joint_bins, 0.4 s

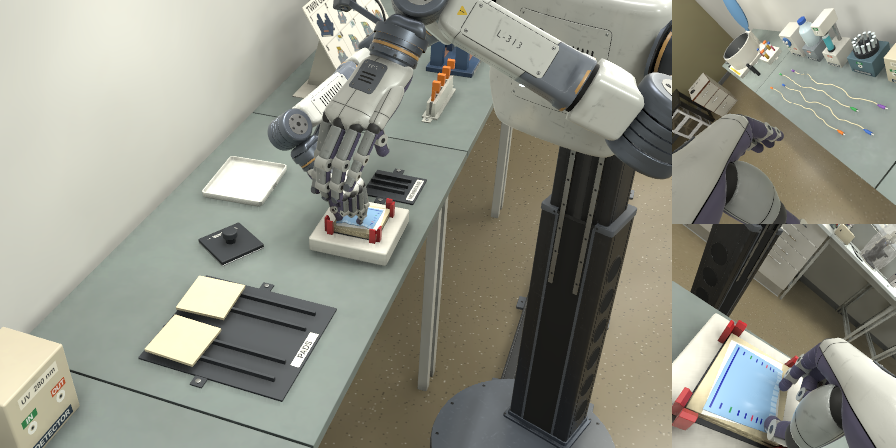R joints -33 48 16 109 91 -91 -105, 231 -362 72, -2 9 -100, -27 96 9, 18, tips 15 24 124, 15 70 126, 7 44 74, -10 40 66, -21 39 60. L joints 99 10 -69 78 60 -98 60, 625 -14 517, 0 0 -100, -100 0 0, 96, tips 15 12 123, 21 -106 124, 4 -106 125, -13 -107 122, -28 -104 102. Torso joints 857. Base. Camera 1282 550 1051, -60 -54 -58, -66 75 -2

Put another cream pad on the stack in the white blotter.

118 132 140 149 121 130 144 47 128 128 128 128 128 128 128 128 128 128 128 128 128 128 128 128 128 128 128 128 128 128 255 128 128 128 128 128 128 128 128 128 128 128 128 128 128 128 128 128 128 128
